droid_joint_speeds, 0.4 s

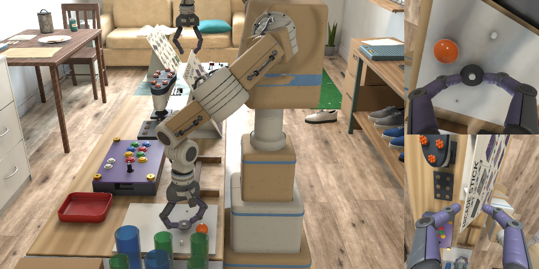R joints 141 48 -123 129 -75 29 -23, 302 -314 331, 0 0 -100, -99 -14 0, 38, tips 0 -27 146, 0 27 147. L joints 74 64 -117 107 -51 -18 -25, 267 412 19, 0 1 -100, 89 45 1, 33, tips 0 26 130, 0 -23 130. Torso joints 590. Base. Camera 157 1364 749, 5 -90 -43, -100 -5 -2

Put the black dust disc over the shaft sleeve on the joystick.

[0.00, 0.00, 0.00, 0.00, 0.00, 0.00, 0.00, 0.70, 0.000, 0.000, 0.000, 0.000, 0.000, 0.000, 0.11, -0.10, 0.08, 0.06, -0.20, 0.03, 0.20, 0.86, 0.000, 0.000, 0.000, 0.000, 0.000, 0.000, 0.000, 0.000, 0.000, 0.000]
